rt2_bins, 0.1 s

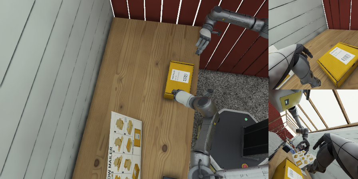R 481 -356 205, 32 80 -50, -1 53 85, 38, tips 12 13 134, 16 88 135, 7 47 80, -11 44 71. L 549 -73 186, 2 -22 -97, -95 29 -9, 57, tips 11 -1 134, 16 -101 135, 7 -47 80, -11 -43 71. Base. Camera 659 328 1388, 13 -31 -94, -98 -18 -7

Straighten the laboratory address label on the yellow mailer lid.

1 128 128 128 128 128 128 161 128 128 128 128 128 128 128 128 128 128 128 128 128 128 128 128 128 128 115 128 128 128 128 128 128 128 128 128 128 128 128 128 128 128
